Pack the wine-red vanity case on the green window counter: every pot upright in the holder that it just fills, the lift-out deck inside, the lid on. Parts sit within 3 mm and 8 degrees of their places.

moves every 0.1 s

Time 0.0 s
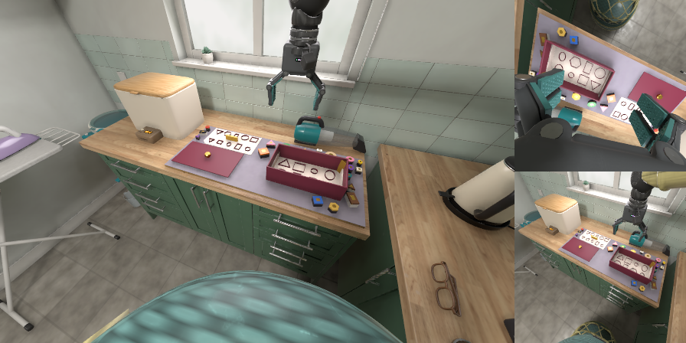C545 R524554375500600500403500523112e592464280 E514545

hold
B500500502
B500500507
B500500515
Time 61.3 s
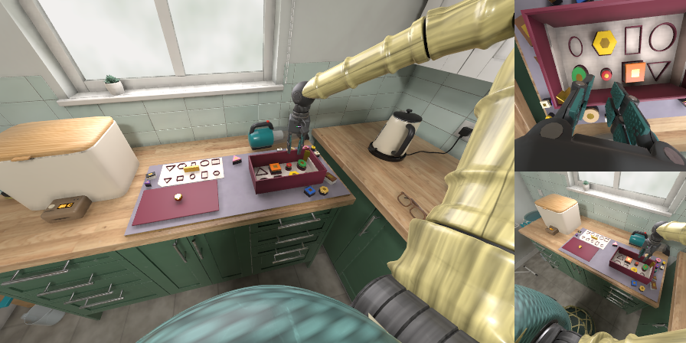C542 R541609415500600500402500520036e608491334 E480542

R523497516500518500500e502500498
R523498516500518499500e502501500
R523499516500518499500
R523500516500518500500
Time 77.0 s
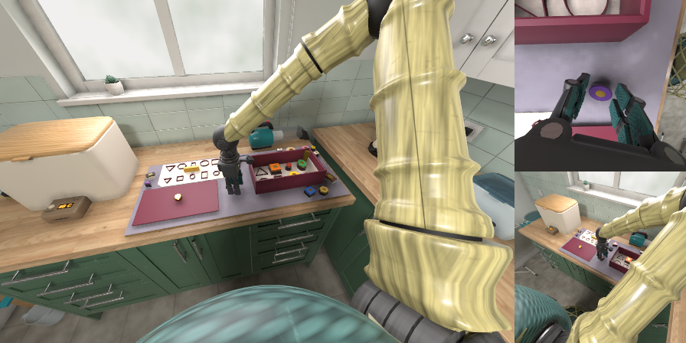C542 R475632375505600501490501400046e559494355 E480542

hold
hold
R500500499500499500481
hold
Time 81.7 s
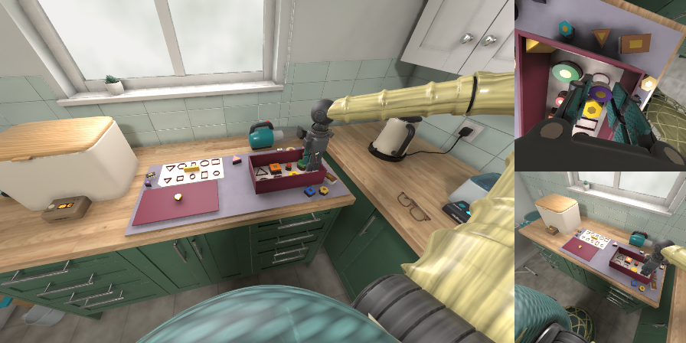C542 R556619397501600500522500403036e644522326 E480542

R500525499e499508507
R500517499
R499511499
R499506500
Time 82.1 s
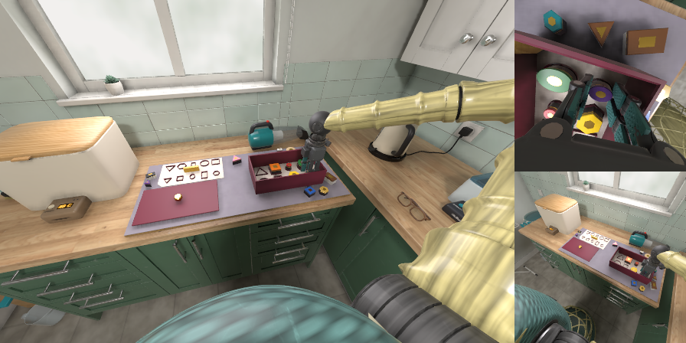C542 R556630397501600500522500403036e643525329 E480542

R499504500
hold
hold
R499500499500500500510
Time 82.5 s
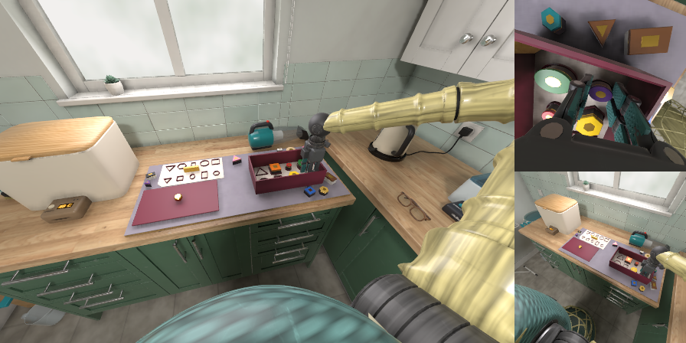C542 R556631397501600500522500403036e643525329 E480542

R499500499500500500506
hold
hold
hold
hold
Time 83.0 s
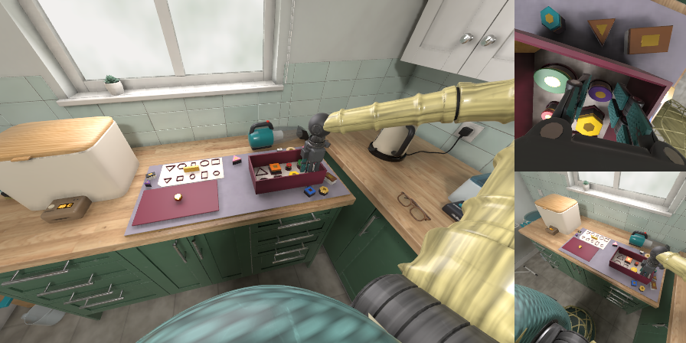C542 R556631397501600500522500403042e643525329 E480542

R500493500
R500484500
R499473500e503495492
R499466500e504494490
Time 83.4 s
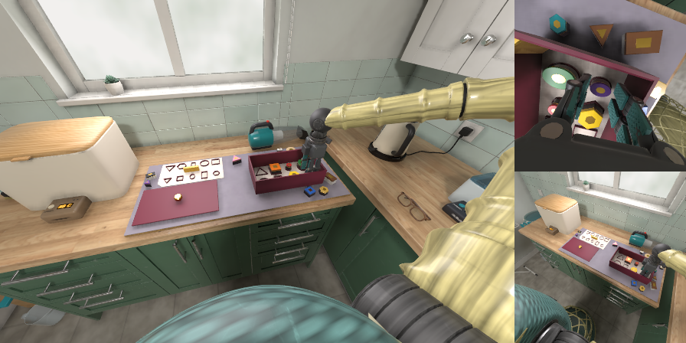C542 R556626397500600501522500403042e644523327 E480542

R499464502e502491491
R498466506e498489495
R496475516e490488504
R494484528499500500519e482487513
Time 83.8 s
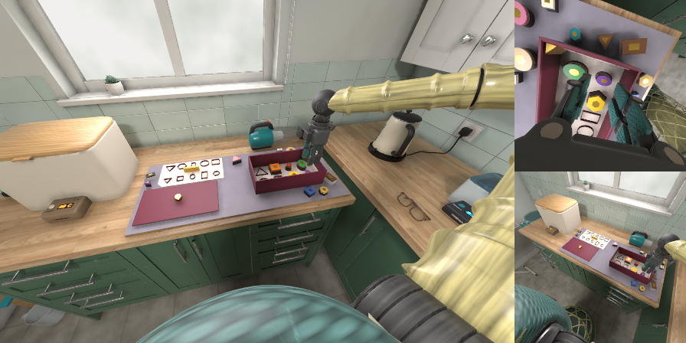C542 R556612399500600501522501403042e643519325 E480542

R493492541e474488522
R491497549e470491528
R490499551e468494530
R490500552e467497530
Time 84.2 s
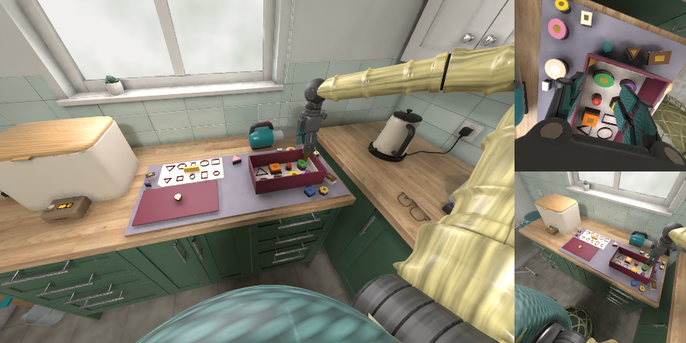C542 R552608420500600499523499403061e630515336 E480542

R491501551e467500529
R490502548e469503528
R492508539e475506524
R494516528e482508518
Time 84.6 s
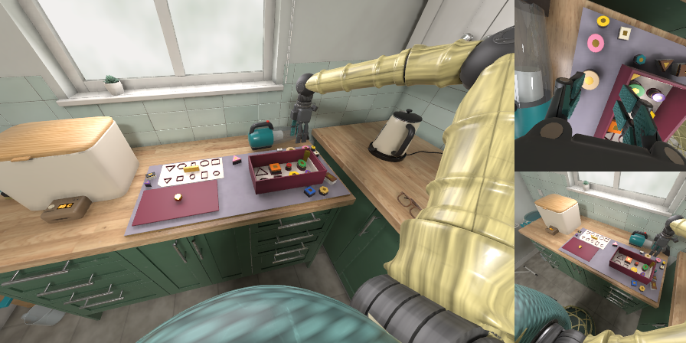C542 R548609438500600499523499403061e616516349 E480542

R497523515502501500500e490510512
R499527506e496510508
R501523501
R500516499
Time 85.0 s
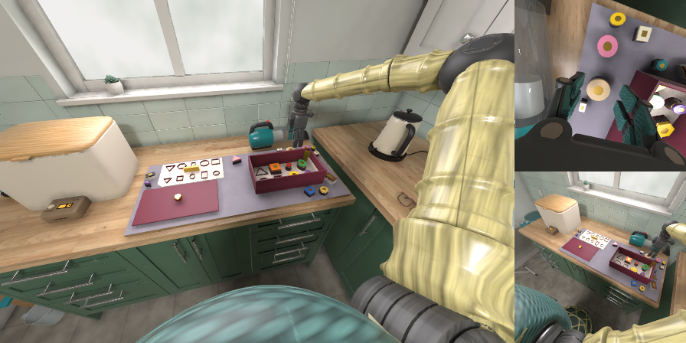C542 R547620444500600500522500402061e613520353 E480542

R499511499
R499507499
R501503499
hold
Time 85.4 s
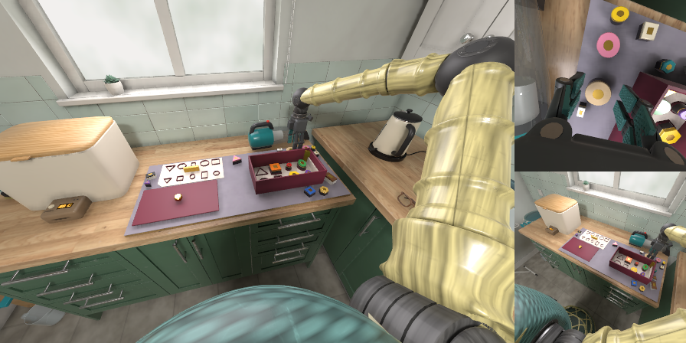C542 R547624444500600500522500402061e613521354 E480542

hold
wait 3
R499499500
hold
hold
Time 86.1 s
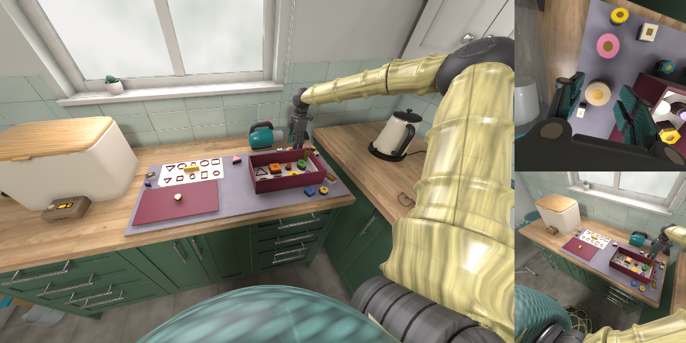C542 R547624444500600500522500402061e613521354 E480542

R498499499
hold
hold
hold
hold
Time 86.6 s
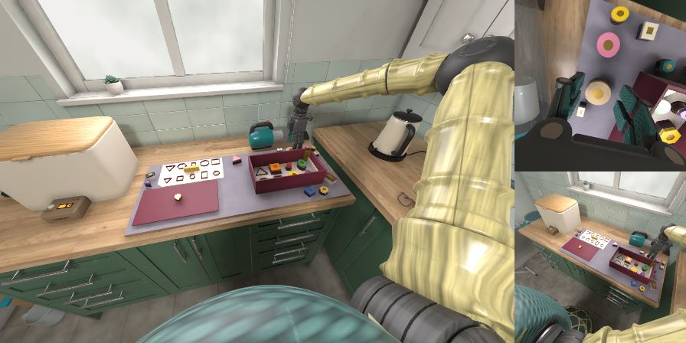C542 R547624444500600500522500402061e612521354 E480542

hold
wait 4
R500508499
R499516499
R499517500
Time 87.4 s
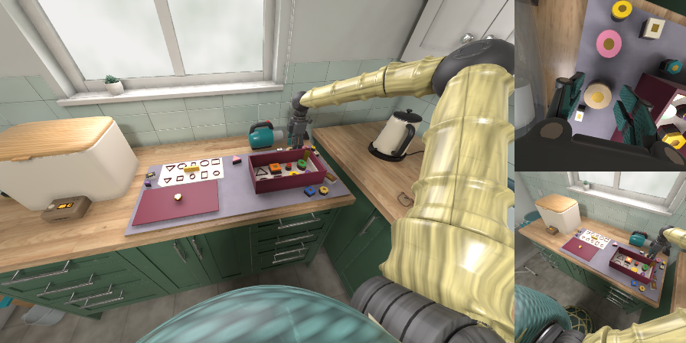C542 R546628444500600500522500402061e612522355 E480542

R499514500
R500510499
R500506499
hold
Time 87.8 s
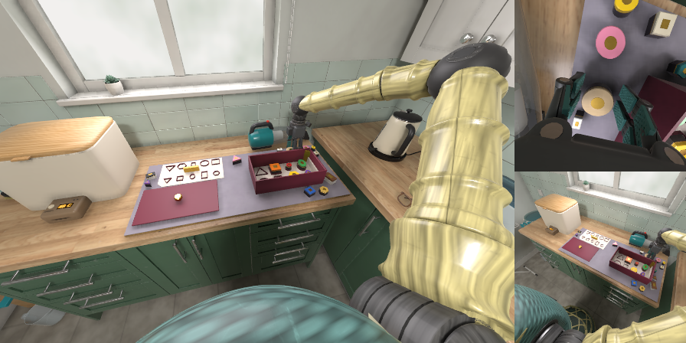C542 R547632444500600500522500402061e611523356 E480542

hold
R499499499500499500483
Re502503500
R500500500500500500500
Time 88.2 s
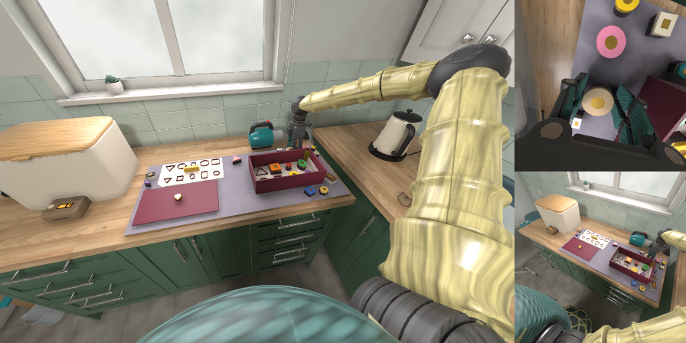C542 R547632444500600500523500403051e612524356 E480542

R500500500
hold
hold
R499493499500500500490
R499485499
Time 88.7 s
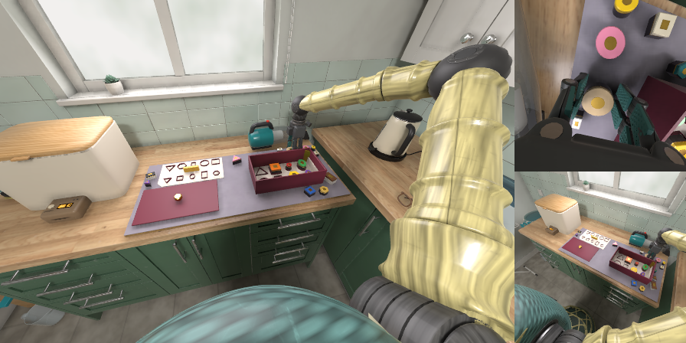C542 R547631444500600500522500403051e612524356 E480542

R499474500
R499465500e503488492
R499459499e504487491
R499457499e503486490
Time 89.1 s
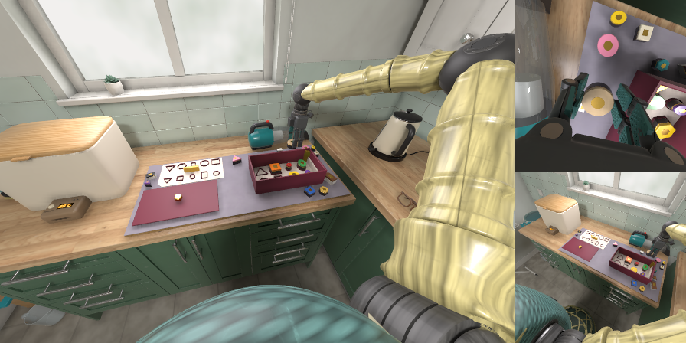C542 R547618444500600500522500403050e613519352 E480542

R495465494500497500500e502488491
R490474487500493499500e502490492
R483484476500490499500
R476491467499487500500
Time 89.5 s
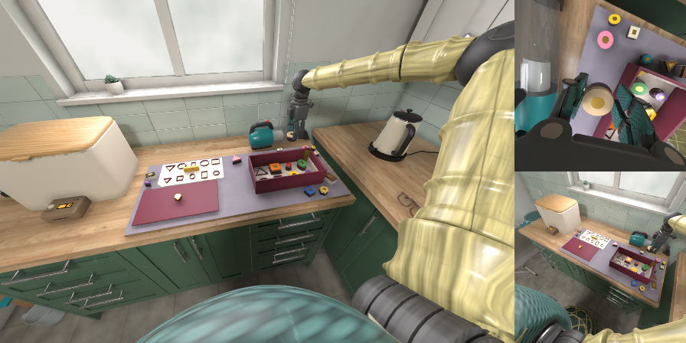C542 R544606440501600501529501404050e615514348 E480542

R473495461499485500500
R471498458499483500500e506495493
R470499457500483500500e505497494
R471500458499483501500
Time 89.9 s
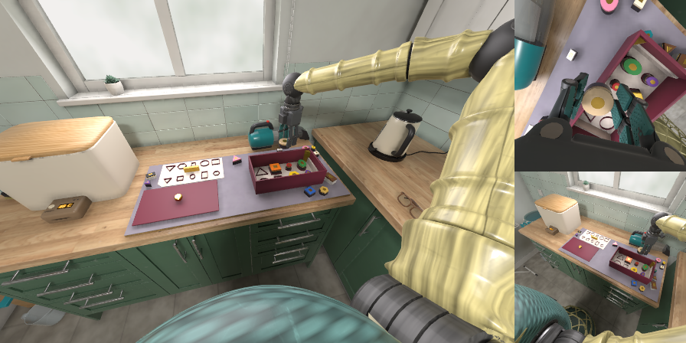C542 R532605423501600501550500414050e617511345 E480542

R470500458499482501500
R469499457499482500500
R470499457499483500500e495494500
R471500458499484500500e495496501
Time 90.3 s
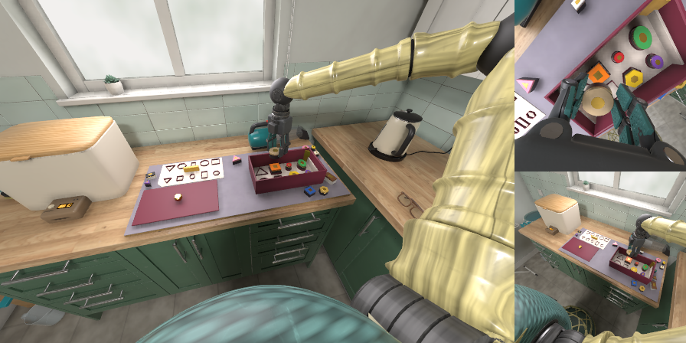C542 R518605403501600501573500432050e615508343 E480542

R475502465499486501500
R480504472499490501500
R486506481499493500500
R492508489500496500500
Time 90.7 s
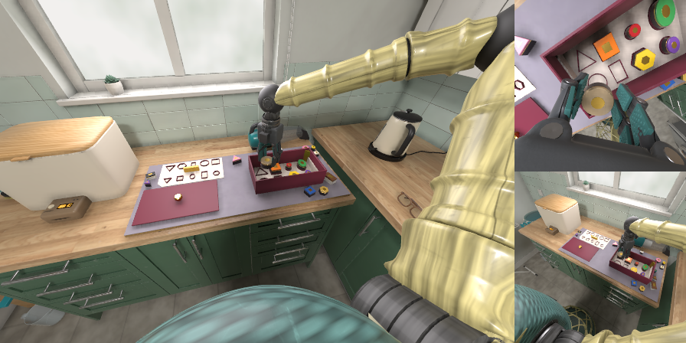C542 R510606390501600500584499445050e612506344 E480542

R496508495500498501500
R499507498
R500504499
hold
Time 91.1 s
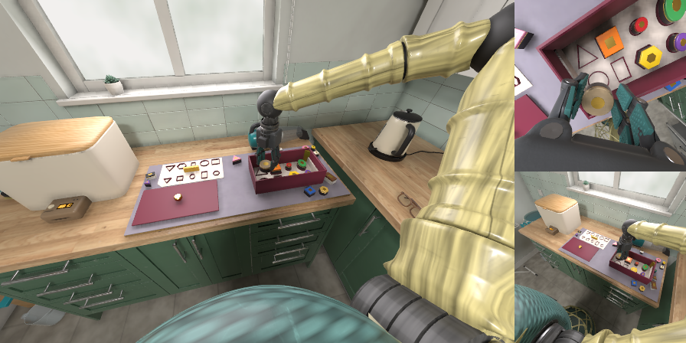C542 R509609389500600500585500447050e611506345 E480542

hold
hold
hold
hold
hold
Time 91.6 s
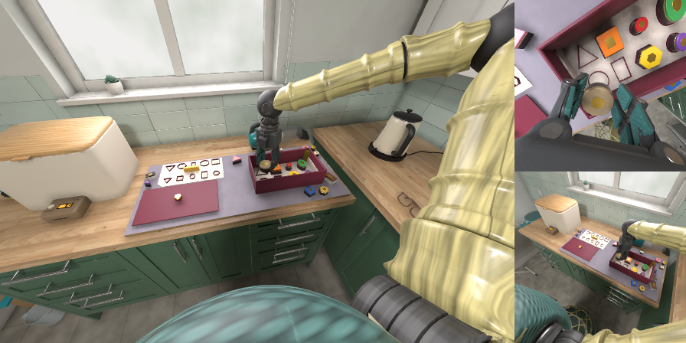C542 R509609389500600500585500447050e612506345 E480542

R499508499
R499518499
R500529499e496510510
R500534500e495513513
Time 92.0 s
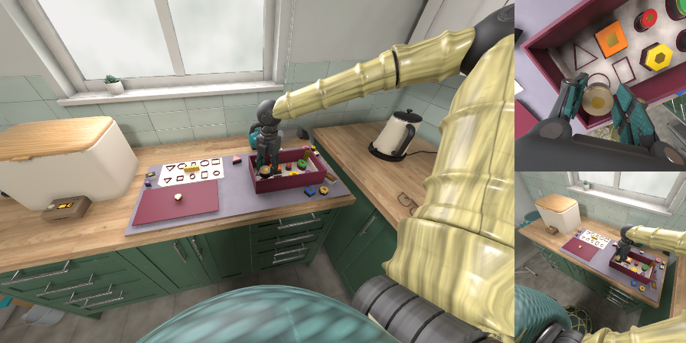C542 R509619388501600500585499447050e610508348 E480542

R500532500e494512512
R500525500e495509509
R500517499e497506506
R499511499e498504504
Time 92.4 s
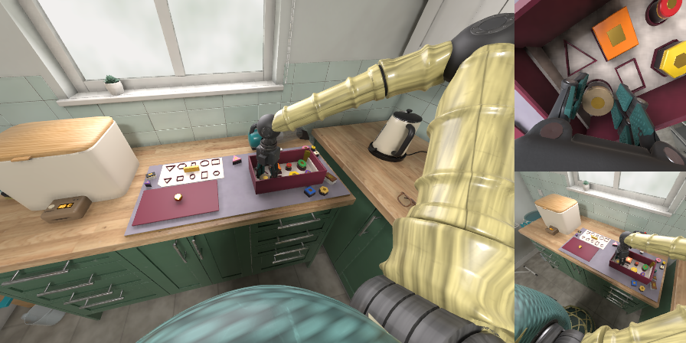C542 R509629389500600500585500447050e608513352 E480542

R499507499
R499504499
R500502500
R500500500
hold
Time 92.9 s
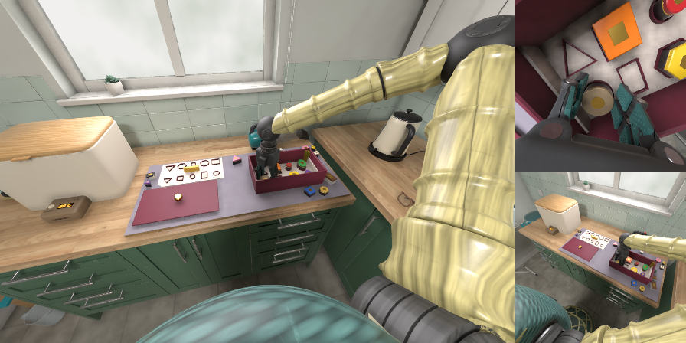C542 R509631389500600500585500447050e607513353 E480542

hold
R499500500500500500510
R499500499500500500505
hold
hold
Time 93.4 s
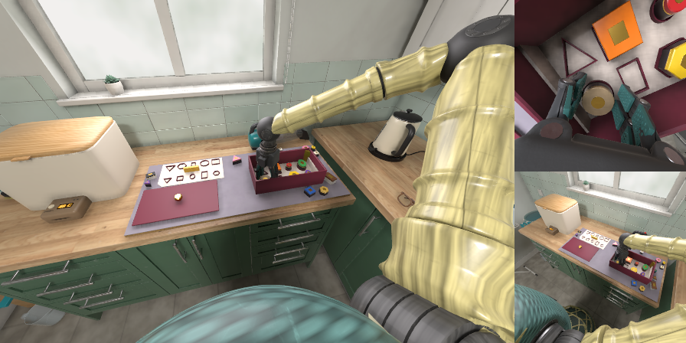C542 R509631388500600500585500447056e607513353 E480542

hold
hold
R500492500
R500483500
R499472500
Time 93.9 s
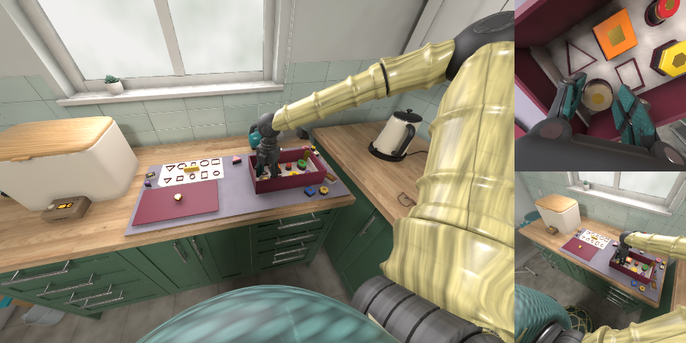C542 R509626388500600500584500446056e608512351 E480542

R499464500e507489488
R497463502500501499500e505490490
R494468505500503499500
R485476514500506500500
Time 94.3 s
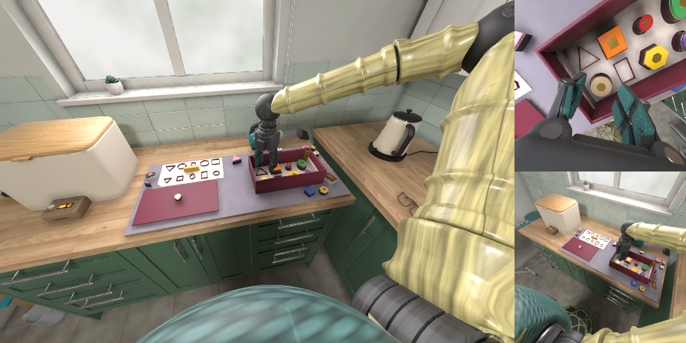C542 R507611390500600501583500444056e609507347 E480542

R477485522500509500486
R468493531500512500500
R462498536500515500500e454496521
R460500538500516500500e452500522
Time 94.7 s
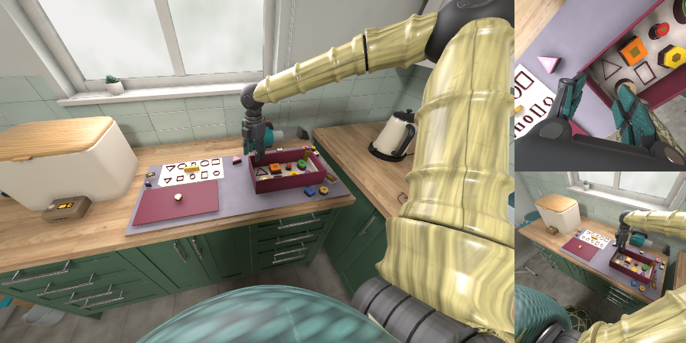C542 R493609404501600499570499429056e594504353 E480542

R460501538501516500500e452502520
R461500538501515500500e453504517
R461501536501514501500e454506516
R467507530501512501500e461508514
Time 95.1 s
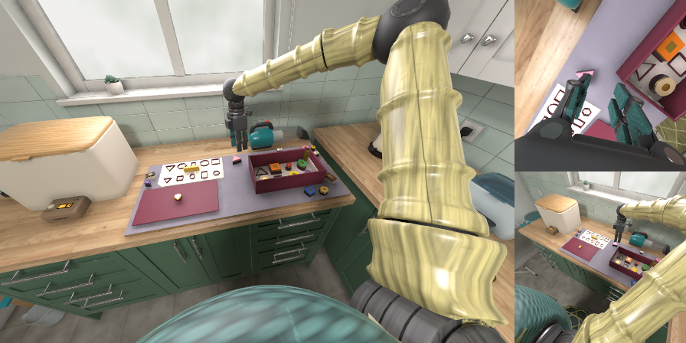C542 R476609420501600499553499415042e573505361 E480542

R476514522501509500500e470510512
R487522513501505500500
R495527506501503501500
R499525502
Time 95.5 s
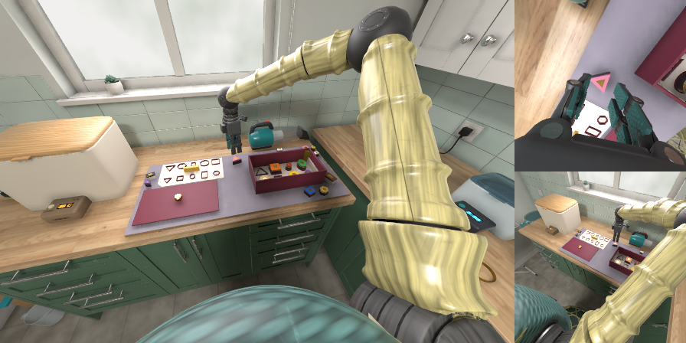C542 R470619425501600499546499411042e563510366 E480542

R501518500
R501512499501500500500
R500508499
hold
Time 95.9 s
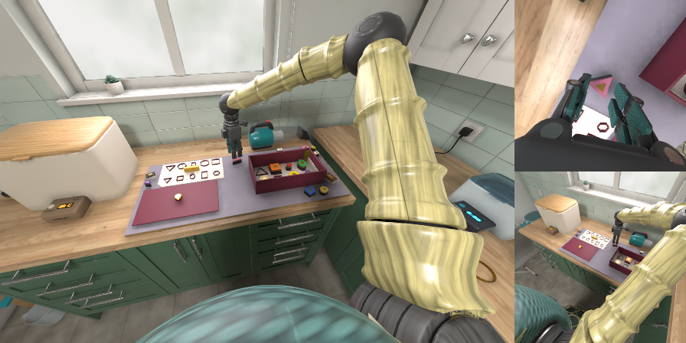C542 R470624425500600500546500411042e562512367 E480542

R501501500
R501499500
hold
hold
hold
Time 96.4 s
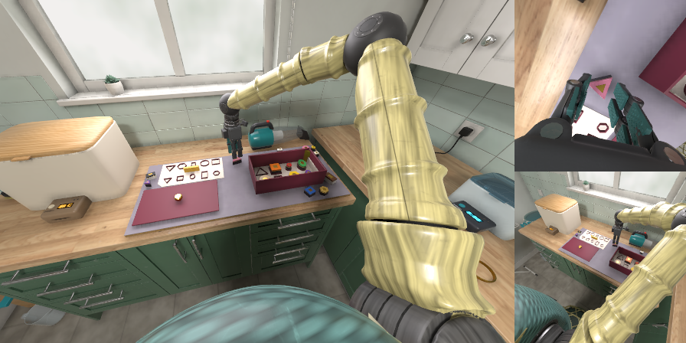C542 R471624425500600500546500411042e562512367 E480542

R499500500
hold
hold
R499500500
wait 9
R500508499
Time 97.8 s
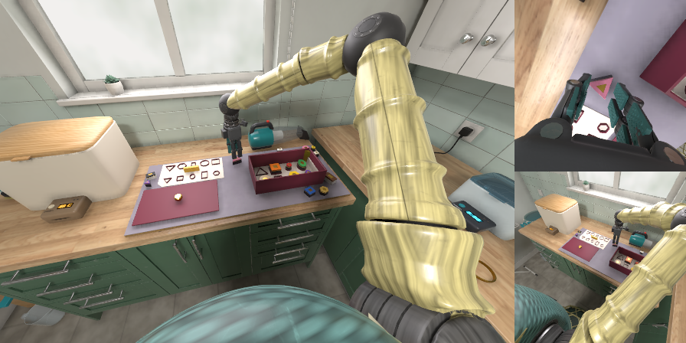C542 R470624425500600500546500411042e562512367 E480542

R500516499e499509505
R500518499
R500515500
R499509500
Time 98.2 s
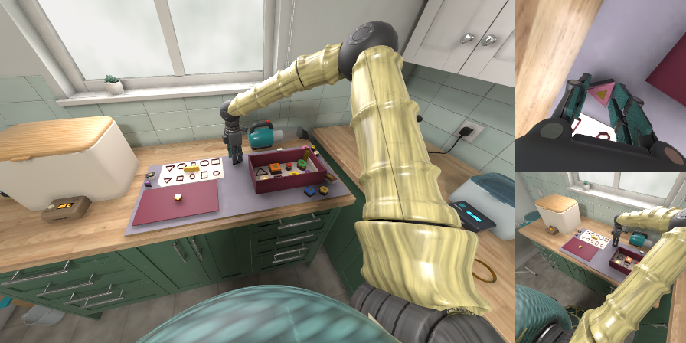C542 R470631425500600500546500411042e561516369 E480542

R499505499
hold
R500501500
R500500500500500500483
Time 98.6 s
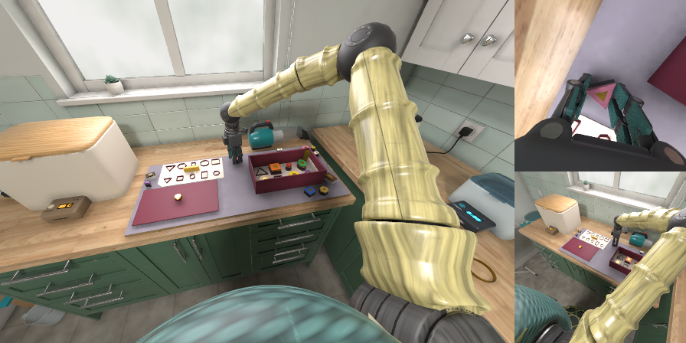C542 R470632425500600500546500411042e560516370 E480542

hold
hold
hold
hold
hold
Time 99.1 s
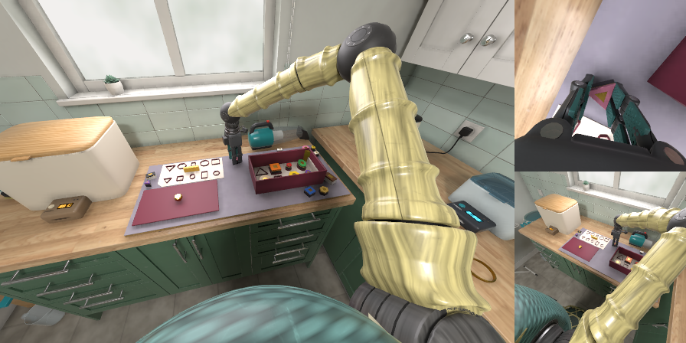C542 R470632425500600500546500411033e560516370 E480542

R500493500
R500485500
R499476499
R500469499500501500500e506488493
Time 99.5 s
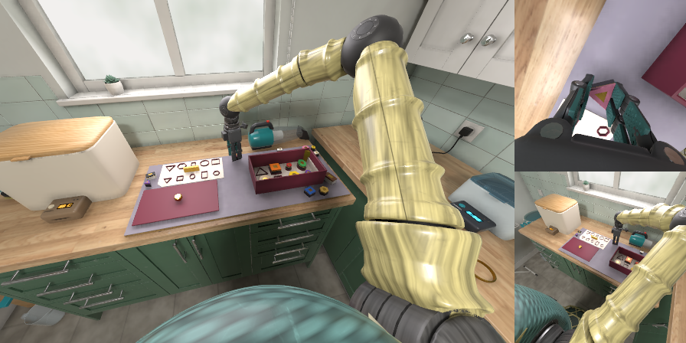C542 R470625425500600500546500411032e561513368 E480542

R503463498500503500500e510485490
R508462495500505500500e512482488
R514470490500506499500e516483487
R519480487500506499500e520485487
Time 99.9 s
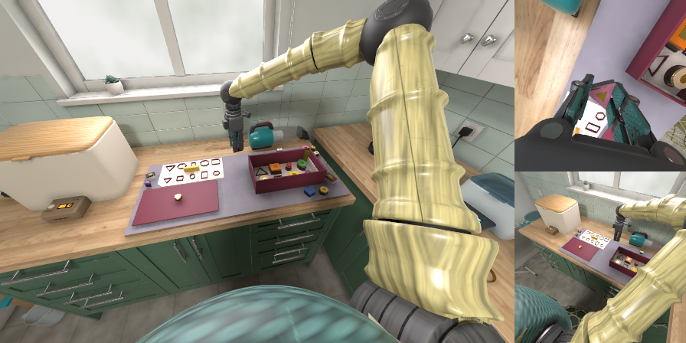C542 R475611422501600501539501408032e567506363 E480542

R527491482499506500500
R535497477499507500500
R539499474500508500500
R538499473500508500500
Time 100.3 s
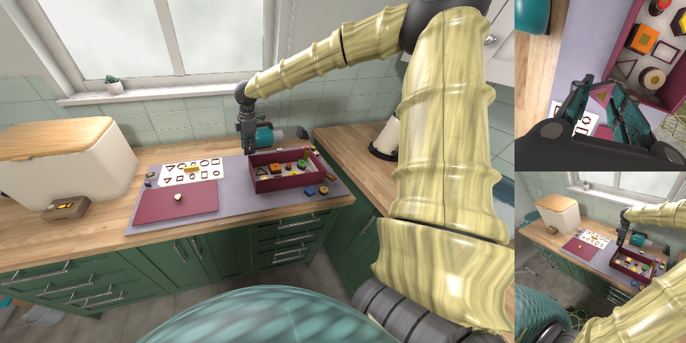C542 R490609412500600501529501404032e581500355 E480542

R532500477499506499500e532494484
R526500483499505499500
R519500488
R513500491499502500500
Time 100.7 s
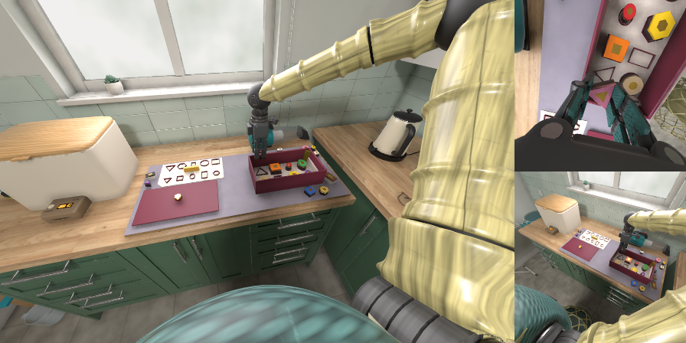C542 R501609405500600500523500403032e592498349 E480542

R508499494
R505500497
R502500498500500499490
hold
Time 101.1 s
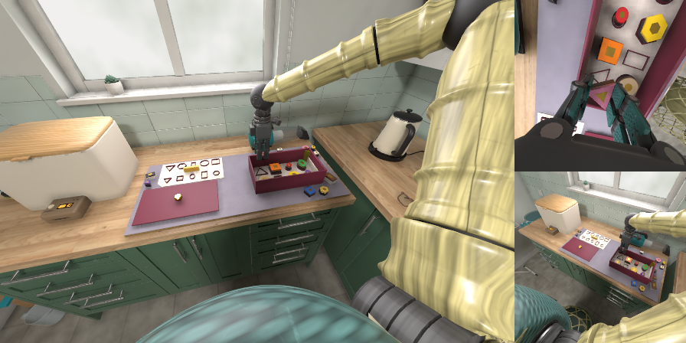C542 R503609404501600500522500402032e595498348 E480542

hold
hold
R499500500
hold
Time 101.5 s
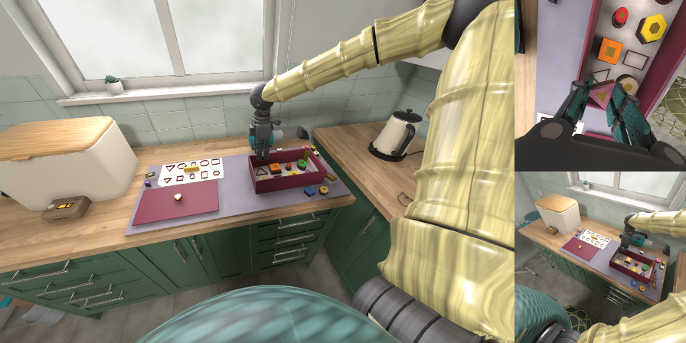C542 R503609404501600500522500403032e594497348 E480542

hold
hold
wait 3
R500508500
R500518499500501500500
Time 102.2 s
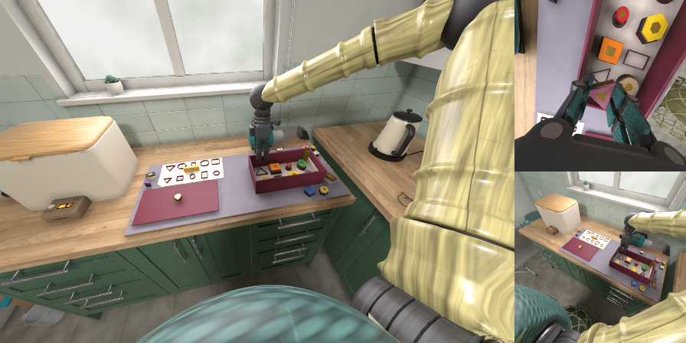C542 R503609404501600500522500403032e594498349 E480542

R499529499e495510511
R499536500e494513513
R500533500e494512512
R501525500
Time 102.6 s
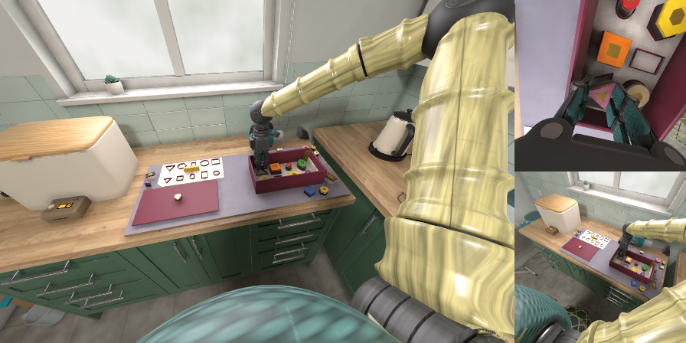C542 R503624404501600500521499402032e591503353 E480542

R500517499501501501500
R499511499
R499507500500500500500
R499505500
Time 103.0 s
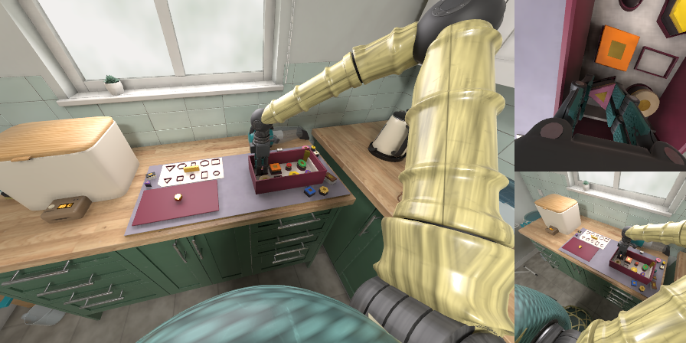C542 R503630404500600500521500402032e589505356 E480542

hold
R500500499
hold
hold
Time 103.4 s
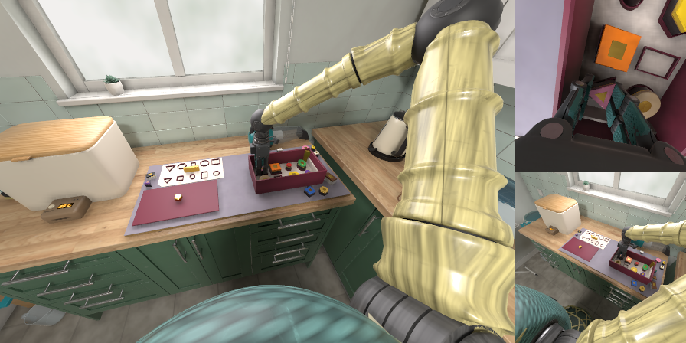C542 R503631404500600500521500402032e589505356 E480542

R500500500500500500510
R499500500500500500505
hold
R500500499
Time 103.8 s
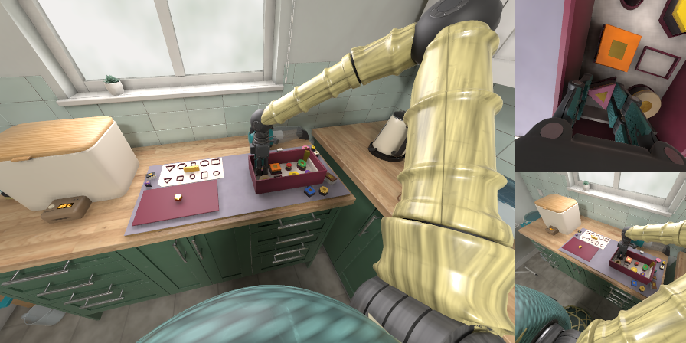C542 R502631404500600500521500402037e589505356 E480542

hold
hold
R499499500
hold
hold
